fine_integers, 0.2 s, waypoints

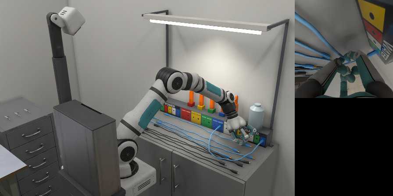R 679 -235 34, 2 -50 -87, 3 -87 50, 39, tips 0 28 100, 8 2 142, 16 22 108, -16 22 108, -8 2 142. Base. Camera -586 -856 875, 63 67 -39, 72 -70 -3
67948,-23457,3449,26181,488,99,3893,0,2818,9960,834,176,14202,1611,2171,10829,-1616,2186,10813,-777,168,14195,0,0,0

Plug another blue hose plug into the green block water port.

67657,-23620,4598,26050,2826,705,3892,0,2809,9969,-1259,248,12719,1619,2168,10878,-1619,2195,10814,1218,235,12720,12,2,1
